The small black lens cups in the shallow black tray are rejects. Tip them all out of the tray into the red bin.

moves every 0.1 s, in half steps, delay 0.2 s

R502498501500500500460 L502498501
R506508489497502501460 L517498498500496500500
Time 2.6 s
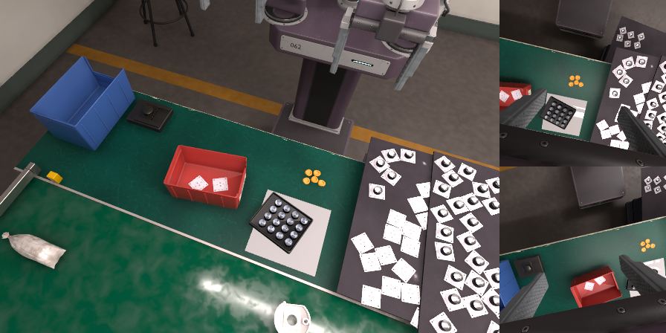C560 R491597399500600500594500465110e515555451 L555604360500600500594500465110e587567406

R513526473497504501460 L540500490500488500500
R521542454496506503460 L559498484500484500500
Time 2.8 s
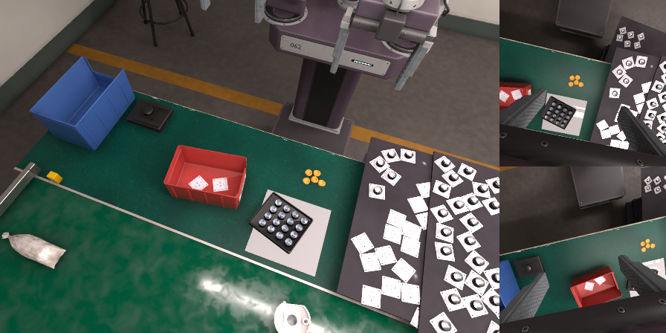C560 R491598398500600499593500464077e515555451 L556604360500600500594500466110e588567406

R525556438495508502460 L571498480500480500500
R527566430493508501464 L573498479500480500500
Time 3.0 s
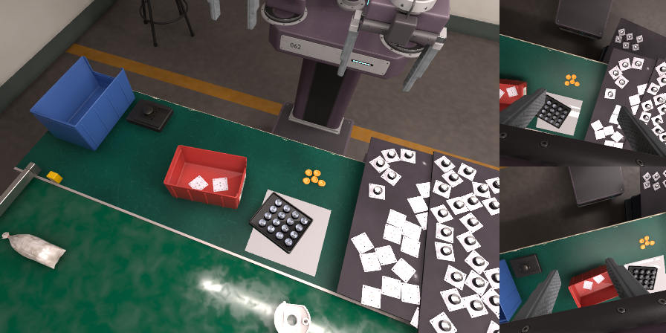C560 R493602393499600498593500462049e516556449 L562604358500600500596500471110e592565407

R529570427490510501500 L571498480498480499500
R530572425489510503500 L562498482498482499500
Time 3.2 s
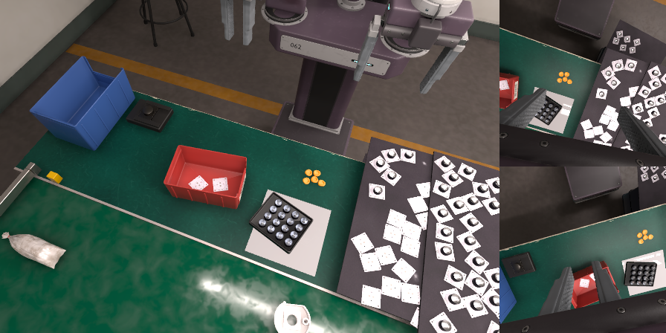C560 R496609385499600497591500460013e516557446 L570604356500600500598501479110e596563407

R529574427491510504500 L552498485498484499500
R527576426492510502500 L534498492500490500500
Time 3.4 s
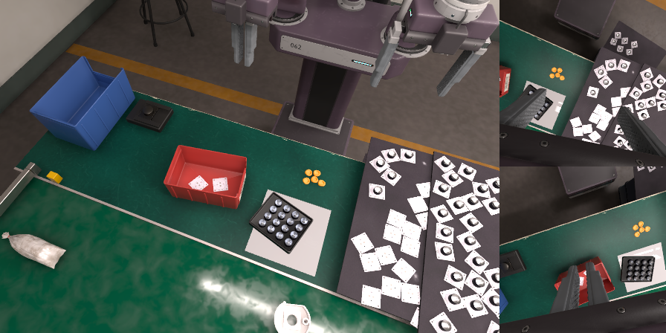C560 R499617377497600494590500456013e517559442 L577604353500600500599500486110e599561407

R524578427490510501500
R525578429489510503500
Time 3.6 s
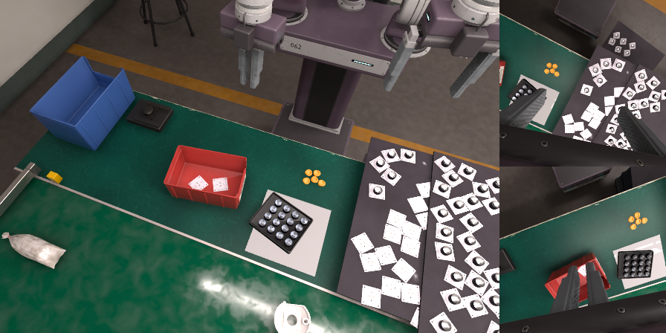C560 R502625369496600492588500453013e518562437 L581604352499600500599501490110e601561407

R524578431489510503500
R523580433489510503500
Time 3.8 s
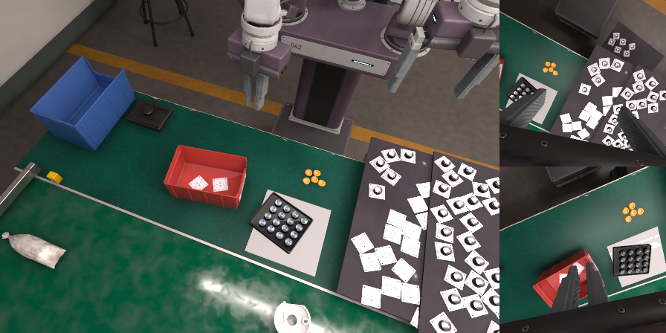C560 R504634362495599489586499449013e519566432 L581604352499600500599501490110e601561407

R522584435491510504500 L501500503
R523586437491510504500
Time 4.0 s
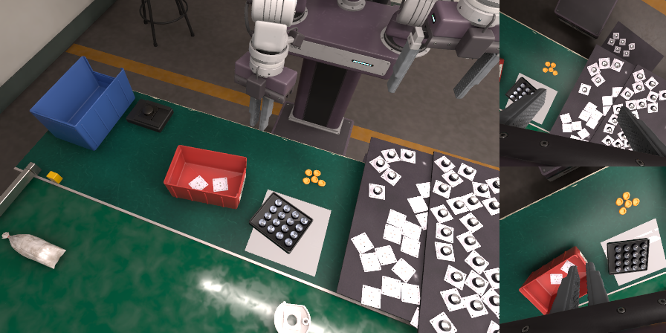C560 R507643354493599487584499446013e520571427 L581604352499600500599501490110e601561407

R522588439491510504500
R518588446492508502500
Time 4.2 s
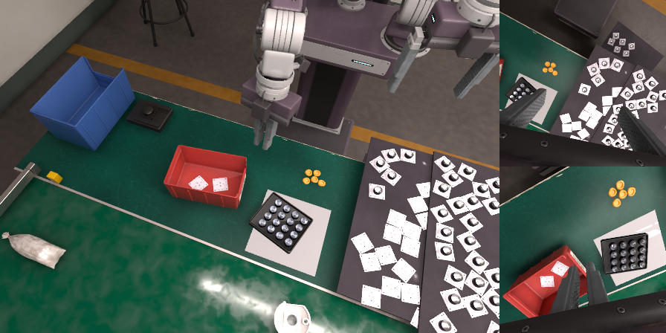C560 R509652348491598485582499443013e522577421 L581604352500600500599500490110e601561407

R515590451492506502500
R512586461
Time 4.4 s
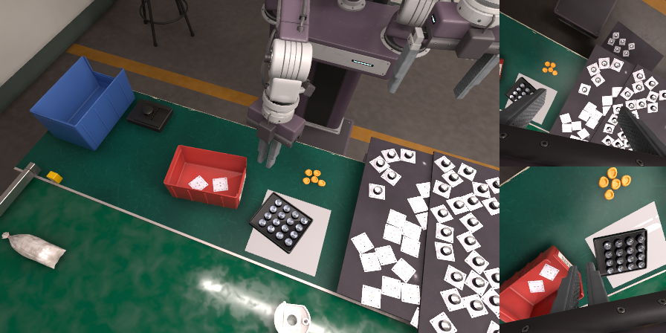C560 R511662342490598483580498441013e523585416 L581604352500600500599500490110e601561407

R510576474495502502500
R506562485
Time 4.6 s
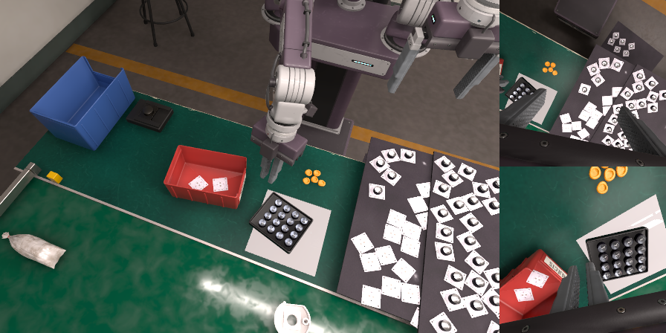C560 R513671337488598482580498439013e524592412 L581604352500600500599500490110e601561407

R502548492
R499532497
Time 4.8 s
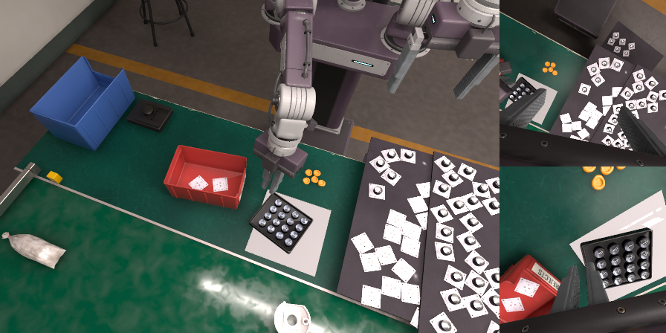C560 R514678335488597481579498439013e525597411 L581604352500600500599500490110e601561407

hold
R499500502500500500500
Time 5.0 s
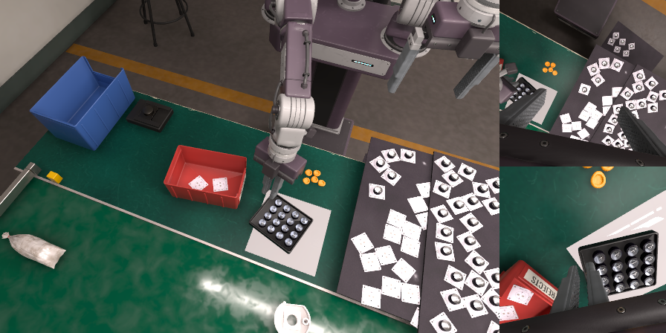C560 R514682335488597481579498439013e525599410 L581604352500600500599500490110e601561407

hold
L501498503
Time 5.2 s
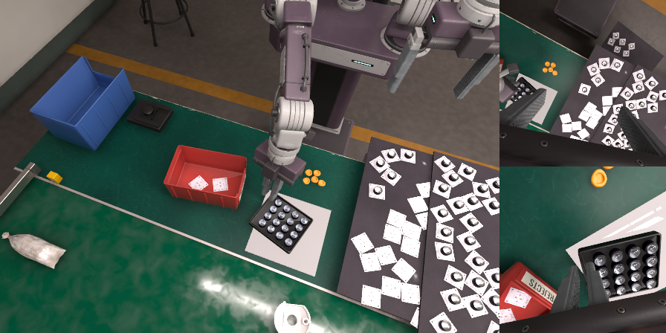C560 R514683335488597481579498439013e525599410 L581604352500600500599500490110e601561407

hold
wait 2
R500496504 L499498506
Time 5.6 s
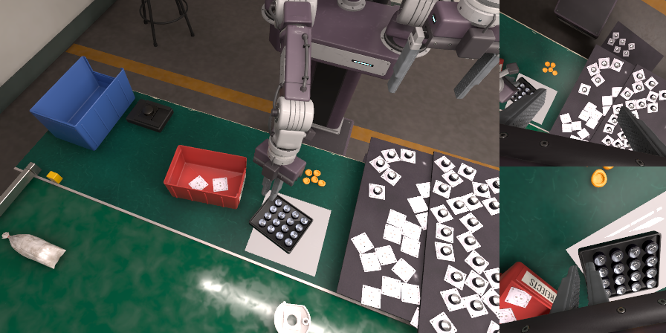C560 R514682335488597481579498439013e525600410 L581604352499600500599501490110e601561407

hold
hold
L501498503
